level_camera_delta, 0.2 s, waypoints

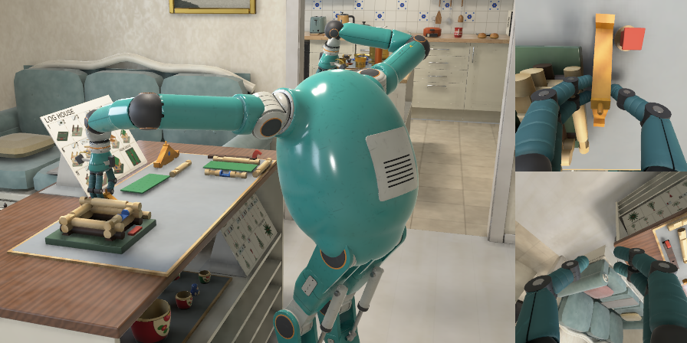R 256 384 2271, -10 95 28, -75 12 -65, 32, tips 0 -25 145, 12 24 147, -12 24 147. L -460 605 1659, 0 100 0, 33 0 95, 19, tips 0 18 146, 12 -18 147, -12 -18 147. Base. Camera 669, 0 30 95, 100 1 0

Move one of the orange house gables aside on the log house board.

R500500500500500500499t500500500i500500500m500500500 L500500500500500500484t500488495i500506497m500506497
